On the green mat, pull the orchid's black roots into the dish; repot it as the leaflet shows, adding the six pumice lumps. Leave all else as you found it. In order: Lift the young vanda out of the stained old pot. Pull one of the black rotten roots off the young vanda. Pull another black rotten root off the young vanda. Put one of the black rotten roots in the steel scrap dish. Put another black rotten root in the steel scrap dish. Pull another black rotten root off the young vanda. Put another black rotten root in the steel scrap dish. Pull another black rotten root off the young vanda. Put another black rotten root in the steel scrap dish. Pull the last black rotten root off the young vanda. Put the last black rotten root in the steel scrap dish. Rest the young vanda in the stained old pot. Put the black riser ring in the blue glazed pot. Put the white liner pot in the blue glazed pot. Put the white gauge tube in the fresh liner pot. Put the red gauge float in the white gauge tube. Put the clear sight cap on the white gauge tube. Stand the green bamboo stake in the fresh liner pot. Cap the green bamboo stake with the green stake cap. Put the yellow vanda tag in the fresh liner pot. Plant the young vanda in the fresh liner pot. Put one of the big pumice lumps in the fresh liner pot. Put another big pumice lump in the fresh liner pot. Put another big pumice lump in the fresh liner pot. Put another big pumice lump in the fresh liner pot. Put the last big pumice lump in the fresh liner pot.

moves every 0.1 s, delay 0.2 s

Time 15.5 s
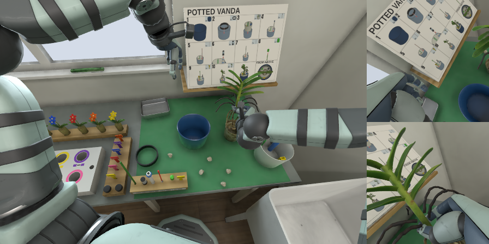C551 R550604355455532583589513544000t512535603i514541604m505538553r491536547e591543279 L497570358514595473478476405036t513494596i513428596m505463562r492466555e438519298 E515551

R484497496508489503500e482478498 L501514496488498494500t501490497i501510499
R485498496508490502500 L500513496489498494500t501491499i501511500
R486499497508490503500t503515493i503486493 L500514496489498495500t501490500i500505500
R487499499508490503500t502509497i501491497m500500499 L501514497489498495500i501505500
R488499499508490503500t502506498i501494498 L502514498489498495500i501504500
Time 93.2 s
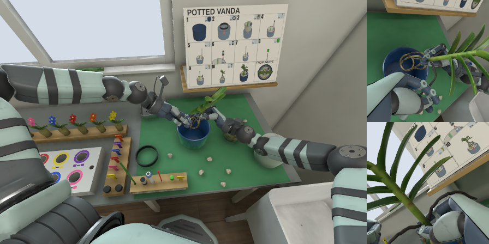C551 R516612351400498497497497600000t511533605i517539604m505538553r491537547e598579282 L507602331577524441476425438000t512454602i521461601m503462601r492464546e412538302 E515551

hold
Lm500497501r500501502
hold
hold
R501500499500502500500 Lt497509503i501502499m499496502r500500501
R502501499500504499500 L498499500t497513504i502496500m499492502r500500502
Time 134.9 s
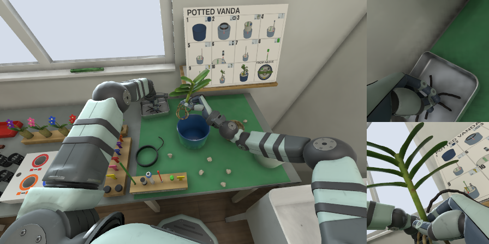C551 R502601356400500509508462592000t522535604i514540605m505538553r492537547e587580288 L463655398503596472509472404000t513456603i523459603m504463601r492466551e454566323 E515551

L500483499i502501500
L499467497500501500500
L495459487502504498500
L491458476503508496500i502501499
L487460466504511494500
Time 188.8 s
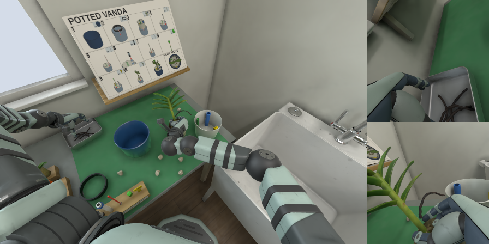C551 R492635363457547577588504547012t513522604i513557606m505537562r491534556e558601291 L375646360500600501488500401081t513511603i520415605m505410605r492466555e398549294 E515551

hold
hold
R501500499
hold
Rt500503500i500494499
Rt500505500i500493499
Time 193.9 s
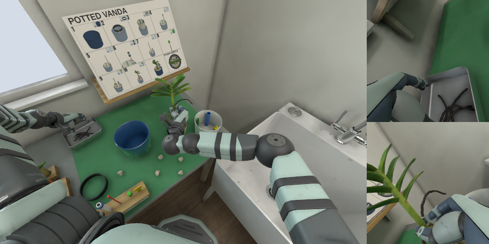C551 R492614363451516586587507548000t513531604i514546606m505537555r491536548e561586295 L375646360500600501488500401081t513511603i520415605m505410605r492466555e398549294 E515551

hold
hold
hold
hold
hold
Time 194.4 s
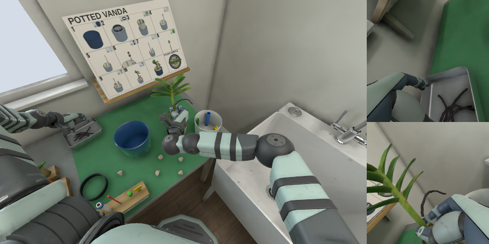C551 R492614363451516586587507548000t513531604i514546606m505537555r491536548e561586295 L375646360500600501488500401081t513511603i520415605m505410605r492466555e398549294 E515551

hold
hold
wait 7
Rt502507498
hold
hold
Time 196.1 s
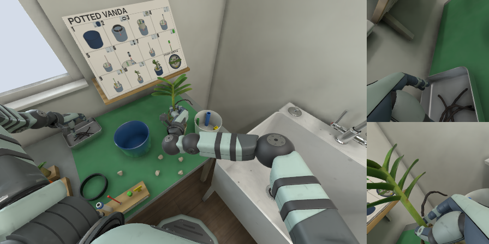C551 R492614363451516586587507548000t513530604i514546606m505537555r491536548e561586295 L375646360500600501488500401081t513511603i520415605m505410605r492466555e398549294 E515551

hold
hold
hold
hold
hold
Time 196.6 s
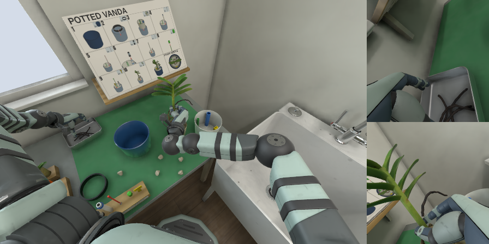C551 R492614363451516586587507548000t513530604i514546606m505537555r491536548e561586295 L375646360500600501488500401081t513511603i520415605m505410605r492466555e398549294 E515551

hold
hold
hold
Rt501509497i502490496
Rt501516494i503483492
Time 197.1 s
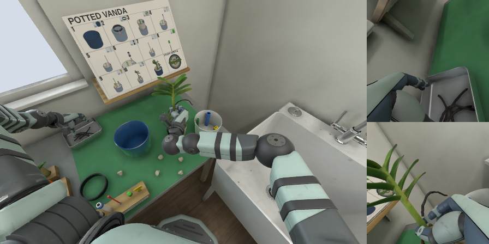C551 R492614363451516586587507548000t513530604i514546606m505537555r491536548e561586295 L375646360500600501488500401081t513511603i520415605m505410605r492466555e398549294 E515551

Rt502520492i504480490e499506499
R500499499t502521491m500501499r500500499
Rt503520492m500501498e497508499
Rt504519492
R501499498e496508499
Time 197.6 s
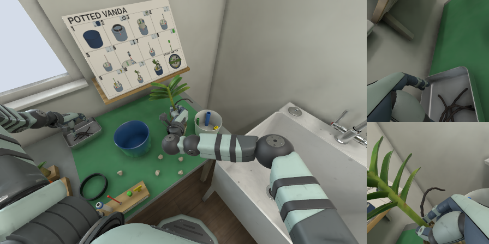C551 R492614363451516586587507548000t512532604i514544605m505538554r491536548e561588294 L375645360500600501488500401081t513511603i520415605m505410605r492466555e398548294 E515551

Re494510498
R502499496501498501500 L504497497498498499500t500492501i500501500m500504500
R503499492502493503500 L512494494495494499500t500488501i500505500m500507500
R505498488503489504500e517496499 L521490490492490498500t500486501i500507499m500510500
R507499485503486505500e522494498 L526487488490487498500t500487500i501506499m500511500
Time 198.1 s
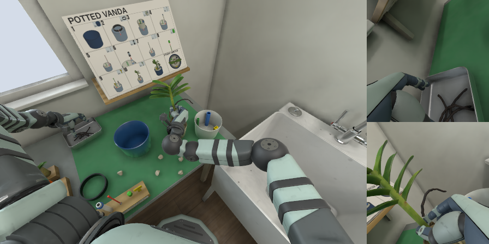C551 R492614362449515585586507551000t512532604i514544604m505538553r491536547e563589294 L376645359501600498490498400080t513507604i519417606m505412605r492466555e400546295 E515551

R507499484503484506500 L528487487489486498500t500488500m500511500
R506499483503484506500 L528487486488486497500t500488500i500504499m500511500
R505499483503484506500 L527488486488486497500t500488500i500507499m500511500
R505499484503484505500 L526488487488486497500t500488500i500510500m500512500
R506500484503484505500 L527488487488487497500t500490500i500511500m500512500
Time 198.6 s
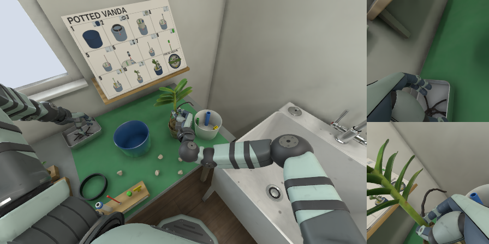C551 R494613354427505568568512573000t512532604i514544604m505538553r491536547e573583293 L390639353508598480514479403048t513488604i520426605m505428605r492466555e412532297 E515551

R506500483503483506500 L528488487488487498500t500492500i500511500m500512500e518486501
R506499483503484506500 L528488487488486498500t500498500i500512500m500505500e517488501
R506499484504484506500t505519492 L528488487489486497500t500498500i500505500m500505500
R505499485504484506500 L527488487489486497500t500498500i500505500
R505499485503484506500 L527488487488487497500t500499500i500501500m500501500
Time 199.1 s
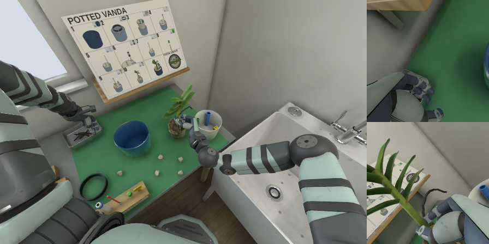C551 R496613345410492542541512590000t512532604i514544604m505538553r491536547e583581290 L405633346521590463537458417021t513477604i520442605m505443605r492466555e422524296 E515551

R505499484503484506500 L527488487488487497500t500492498i499505499m500504499r500500499
R505499484503484505500 L528489489488486497500t500499500i500502500m500501500r500500501
R504500485503484505500t502514495i502487495 L529488491489486497500t500494498i500504499m500503499r500500499
R504499488503487505500t501507498i501493498r500501499 L529488494489487498500t500503501i500500501m501499501r500500501
R503500491502491503500 L529489497488487498500
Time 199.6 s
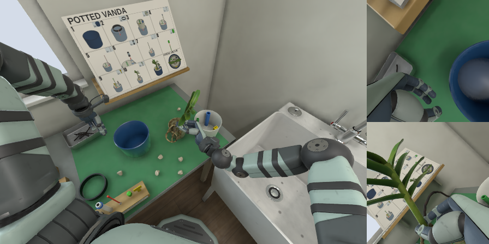C551 R498612337403480512511509599000t514532604i514544604m505538553r491536547e588582288 L421627339537579452553439441013t513472604i520447605m505447605r492466555e429520296 E515551

R502499495 L530489500488486497500i500499500
L531488502489486497500
L532488505489487497500
L532489507488487497500
L533489508488487497500
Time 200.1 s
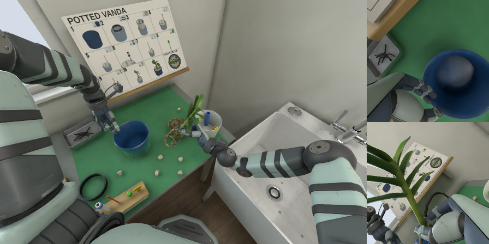C551 R499612333403477501500507600000t514531604i514545605m505538553r491537546e588582287 L438620339554566448561427470015t513475604i520447605m506446606r492466556e433521299 E515551

L533489508489486497500
L533489508489486497500
L533489508489487498500
L533489509489487498500
L534489508489486497500
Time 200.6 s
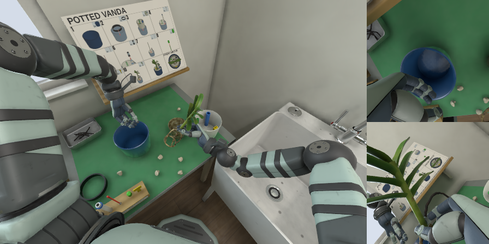C551 R499612333403477501500507600000t514531604i514545605m505538553r491537546e588582287 L457614344571551452560420504016t513475604i520447605m506446606r492466556e433527304 E515551

L534489508489486497500
L533489508489487497500
L533489508489487497500
L534489507489486497500
L534489507489486497500
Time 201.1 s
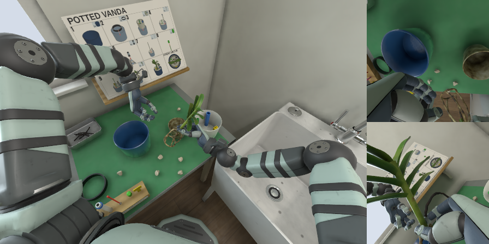C551 R499612333403477501500507600000t514531604i514545605m505538553r491537546e588582287 L476608349585538462551422536016t513475604i520447605m506446606r492466556e432536310 E515551

L533491505490488498500
L532497501494492498500
L526501497497496499500
L513500497
hold
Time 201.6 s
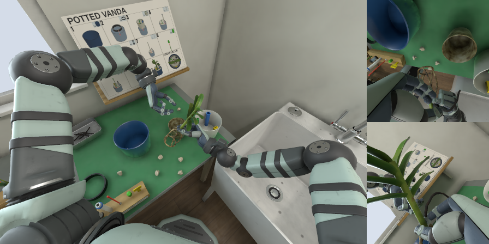C551 R499612333403477501500507600000t514531604i514545605m505538553r491537546e588582287 L494604353593528475538428558016t513475604i520447605m506446606r492466556e433544314 E515551

hold
hold
hold
R500499499 L500500499
Rt500508497i502492496 L500501499
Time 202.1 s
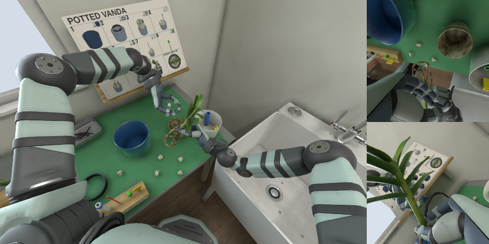C551 R499612333403477501500507600000t514531604i514545605m505538553r491537546e588582287 L496604352593528476537428559016t513475604i520447605m506446606r492466556e433544315 E515551

R499499499
hold
R500499499t500507498 L500499498
Rt500509497i500493497r500499500
Rt501511496i501491496
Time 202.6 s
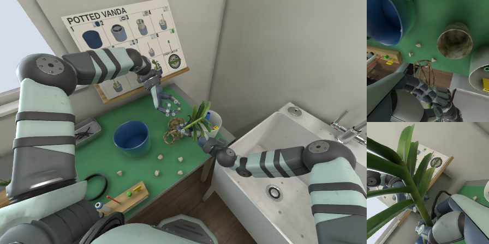C551 R498612333403477501500507600000t514533603i515542604m505538553r491537546e588582287 L496605352593528476537428559016t513475604i520447605m506446606r492466556e433544315 E515551

Rt501513495i502489495
Rt502514494i503487494
Rt502516493i502485492
Rt502516493i500484492
Rt502508496i502491496m500501498r500501499
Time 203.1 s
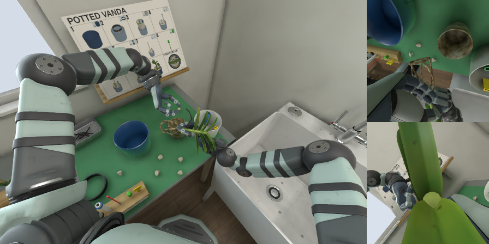C551 R498612333403477501500507600000t512535603i514542604m505538553r491536546e588582287 L496605352593528476537428559016t513475604i520447605m506446606r492466556e433544315 E515551

Rt501500499i500499500
Ri501499500m501500500r500501500
Rt501499499i500501500m500499502r500499502
Rt501500500m500498504r500499503
Rm500499504r500498503
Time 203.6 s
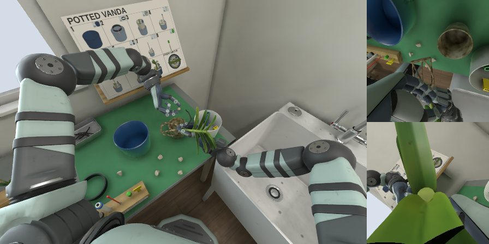C551 R498612333403477501500507600000t512533603i515543604m506538552r491537546e588582287 L496605352593528476537428559016t513475604i520447605m506446606r492466556e433544315 E515551

Rt501508498i501493497m500499503r500499503
Rt502516494i503485493r500500501
Rt502516493i503484492m500500499r500501499
Rt501507498i501493498m500500498
Rt502505498i502496498m500500498r500501498
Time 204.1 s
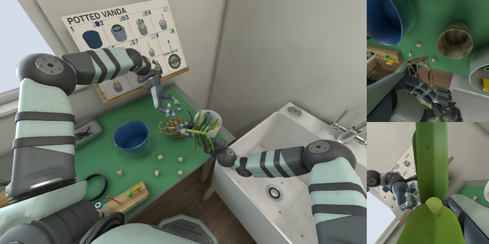C551 R498612333403477501500507600000t512535602i514542604m505537555r491535549e588582287 L496605352593528476537428559016t513475604i520447605m506446606r492466556e433544315 E515551

Rm500501498r500501498
Rt502504498
Rt501500500i500499500r500500499
Rt500499500i499501501m500500501r500499501
Rt500499500m500499502r500499502
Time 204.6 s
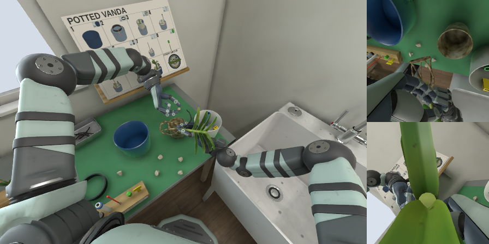C551 R498612333403477501500507600000t513534602i516543604m505538552r491537547e588582287 L496605352593528476537428559016t513475604i520447605m506446606r492466556e433544315 E515551

Ri499499500m500499503
Rt501509497i501491496r500499502
Rt502517493i503483491m500500501r500500501
Rt502516493i503485492m500501499r500500499
Rt502506498i501495498m500500498r500501498
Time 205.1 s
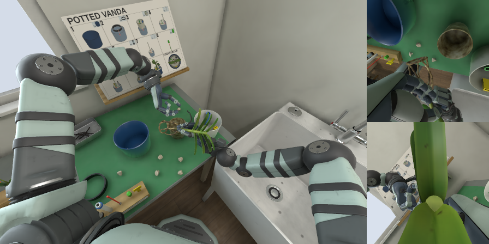C551 R498612333403477501500507600000t512535602i515542604m505537555r491535549e588582287 L496605352593528476537428559016t513475604i520447605m506446606r492466556e433544315 E515551

Rt502504499i501497499m500500498
Rt503503499i502498499m500500498r500501498
Rt502502499i501498499
R502499497t501500500i500499500m500500501r500499500
R507497488t500499500i499501500r500499501 L502497496504499504500
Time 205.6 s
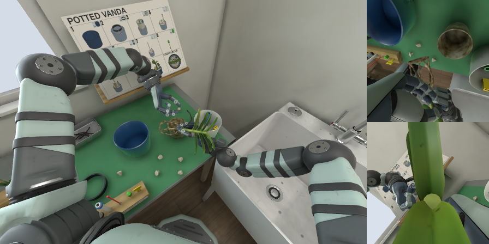C551 R498612333403477501500507600000t512534602i516543604m505538552r491537547e588582287 L496605352593528476537428559016t513475604i520447605m506446606r492466556e433544315 E515551

R513494478t500499500i499501500m500499503r500499502 L503495494509499508500
R519492468t500502499i500497499r500499503 L505493491512499510500
R521492464t502510496i502489495 L506492490513499512500
R518493469t502516493i503484492r500500501 L506492490513499513500
R513495476t502512495i501489494m500501498r500501498 L505493491513498513500
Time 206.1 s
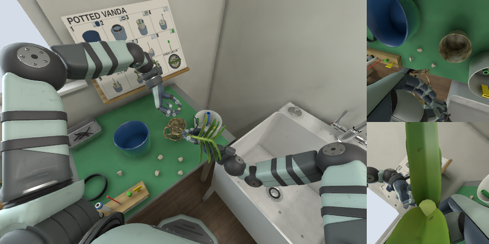C551 R505610321403477502500507600000t512534602i516542604m505537555r491535549e596579283 L497603350588545483547425547016t513475604i520447605m506446606r492466556e433535310 E515551

R507497487t501502499i499498499m500500498 L505493492513498512500
Rt503501500i500499500m500500498 L504493492513499512500
R500499499t503500500i498500500m500501499r500501498 L504493491513499513500
Rt501498501i499501501m500501500r500500499 L505493491513499513500
Rt500498501i499501501m500500502r500500501 L506493491513499512500
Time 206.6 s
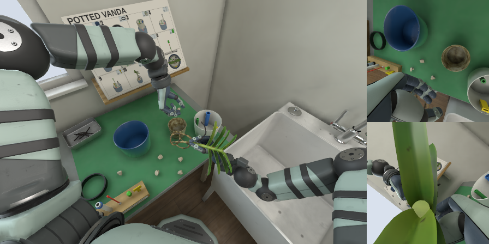C551 R509608315403477502500507600000t512535602i516543604m505537553r491536547e600578280 L499600347575567499564429530016t513475604i520447605m506446606r492466556e439523302 E515551

Rm500499503r500499502 L506495491513498512500
Rt502507498i501493497m500499503r500499503 L508500494511499510500
Rt503515494i503485492m500500501r500499501 L509505497507499507500
Rt503516493i503484491m500500499r500500499 L506505499503499503500
Rt502508497i502493497m500500498 L502502499501500501500
